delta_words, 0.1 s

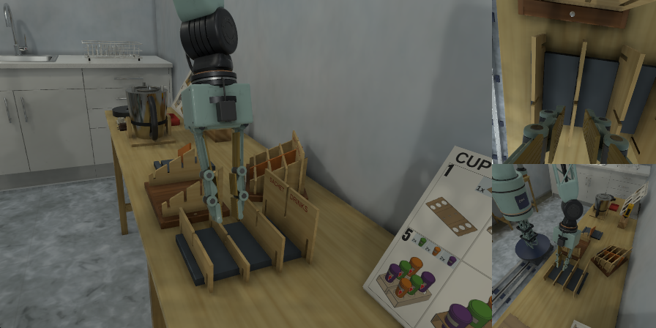R -24 338 592, 13 94 -30, 91 0 41, 30. Base. Camera 440, 2 38 93, 100 -4 0

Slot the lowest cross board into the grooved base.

R right 1 down 9 tipnear 1 tipright 1 B500500500
